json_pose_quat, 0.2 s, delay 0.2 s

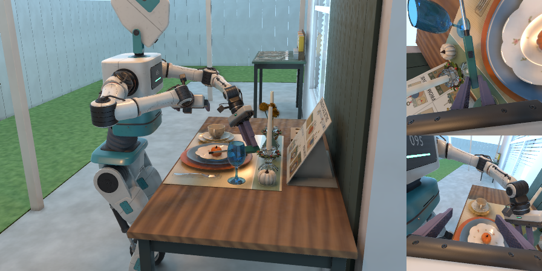R 325 -106 261, 0 91 -41, 100 1 0, 118. L 577 -84 90, 38 -46 -80, -60 54 -60, 21. Base. Camera 611 -1765 679, -14 94 -31, 99 14 -3
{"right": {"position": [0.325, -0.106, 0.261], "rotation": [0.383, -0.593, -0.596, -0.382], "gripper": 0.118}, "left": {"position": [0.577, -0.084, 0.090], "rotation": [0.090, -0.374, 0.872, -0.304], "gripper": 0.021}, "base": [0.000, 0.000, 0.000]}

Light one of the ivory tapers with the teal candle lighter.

{"right": {"position": [0.324, -0.106, 0.261]}, "left": {"position": [0.534, -0.118, 0.103], "rotation": [-0.019, -0.439, 0.846, -0.301], "gripper": 0.000}}
